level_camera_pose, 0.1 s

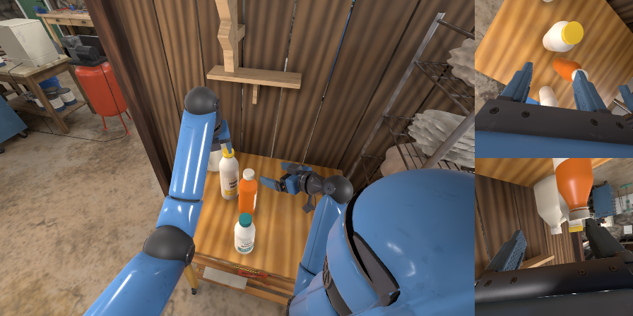R 129 528 475, -56 47 68, -77 0 -64, 94. L -63 443 496, 8 94 33, 97 -14 18, 64. Camera 1641, 0 69 72, 100 0 0
R532632369444547568423500436094 L484611374508594533597486518064

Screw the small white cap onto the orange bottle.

R534630370444547568423500436094
